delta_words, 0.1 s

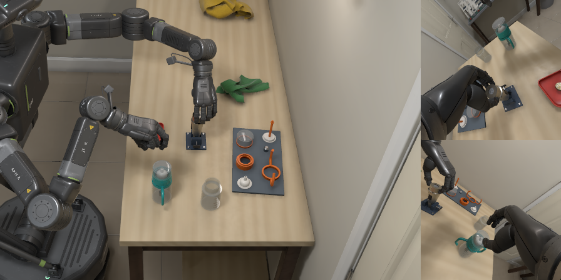R -80 1290 1188, 30 95 0, 95 -30 0, 35, tips 15 22 124, 24 72 126, 6 72 125, -10 40 66, -22 39 60. L 54 1379 1413, 0 100 0, -12 0 99, 27, tips 15 -25 124, 22 -67 126, 4 -66 125, -12 -60 121, -28 -62 109. Base. Camera 2356, 5 73 69, 100 -7 0

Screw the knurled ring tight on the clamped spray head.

R right 0t500500500i500500500m500501500r500500499l500500500 L ccw 2 close 12t500500500i500499501m499499500r500500500 B500500500
